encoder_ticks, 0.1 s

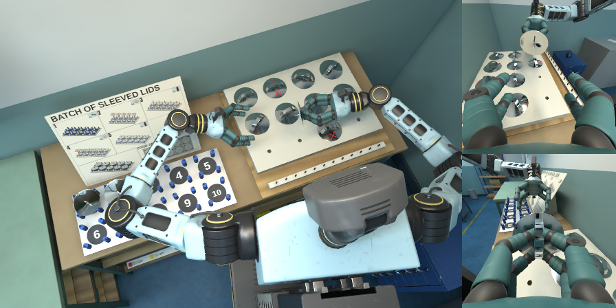R joints 40 51 -50 98 132 -56 11, 466 -63 1020, -1 96 -27, 100 2 1, 0, tips 18 -4 129, 19 5 129, -19 4 129, -19 -6 128. L joints 32 64 -45 103 137 -58 9, 443 132 1014, 2 -95 -32, -100 -3 3, 88, tips 19 52 131, 19 -52 131, -19 -52 131, -19 52 131. Torso joints 733. Base. Camera -45 227 2057, 36 -3 -93, -10 -100 0
2500,2627,1477,3164,3544,1406,2174,0,18,-4,129,19,5,129,-19,4,129,-19,-6,128,2416,2772,1540,3224,3604,1383,2153,88,19,52,131,19,-52,131,-19,-52,131,-19,52,131,733,0,0,2048

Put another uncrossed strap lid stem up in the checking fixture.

2425,2550,1516,3142,3621,1436,2084,0,18,12,120,19,-20,113,-19,-20,113,-19,17,114,2405,2597,1545,3155,3633,1414,2088,88,19,52,131,19,-53,131,-19,-52,131,-19,52,131,733,0,0,2048
